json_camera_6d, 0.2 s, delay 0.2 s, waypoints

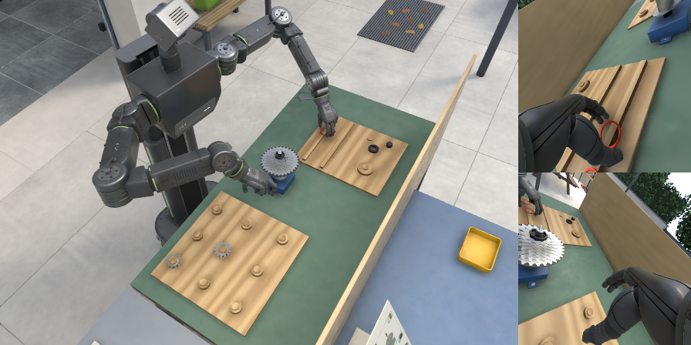R -1 55 1299, 5 62 78, 100 0 -6, 68, tips 13 -1 104, 20 79 105, 5 79 105, -8 33 56, -17 33 50. L 266 -172 1702, 6 64 77, -45 -67 59, 49, tips 13 -8 104, 20 -70 105, 5 -70 106, -9 -33 56, -18 -32 50. Base. Camera 1259, -4 -62 -78
{"right": {"position": [-0.001, 0.055, 1.299], "rotation": [0.033, -0.783, 0.622, 0.998, -0.003, -0.056], "gripper": 0.068, "thumb": [0.013, -0.001, 0.104], "index": [0.020, 0.079, 0.105], "middle": [0.005, 0.079, 0.105], "ring": [-0.008, 0.033, 0.056], "little": [-0.017, 0.033, 0.050]}, "left": {"position": [0.266, -0.172, 1.702], "rotation": [-0.893, 0.376, -0.246, -0.446, -0.672, 0.592], "gripper": 0.049, "thumb": [0.013, -0.008, 0.104], "index": [0.020, -0.070, 0.105], "middle": [0.005, -0.070, 0.106], "ring": [-0.009, -0.033, 0.056], "little": [-0.018, -0.032, 0.050]}, "base": [0.000, 0.000, 0.000]}

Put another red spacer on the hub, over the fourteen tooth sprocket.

{"right": {"position": [-0.002, 0.054, 1.299], "rotation": [0.037, -0.785, 0.619, 0.998, 0.000, -0.060], "gripper": 0.068, "thumb": [0.013, 0.000, 0.104], "index": [0.020, 0.080, 0.105], "middle": [0.005, 0.079, 0.105], "ring": [-0.008, 0.033, 0.056], "little": [-0.017, 0.033, 0.050]}, "left": {"position": [0.267, -0.171, 1.704], "rotation": [-0.893, 0.376, -0.246, -0.446, -0.671, 0.592], "gripper": 0.039, "thumb": [0.013, -0.013, 0.104], "index": [0.020, -0.065, 0.105], "middle": [0.005, -0.064, 0.106], "ring": [-0.009, -0.033, 0.056], "little": [-0.018, -0.032, 0.049]}, "base": [0.000, 0.000, 0.000]}
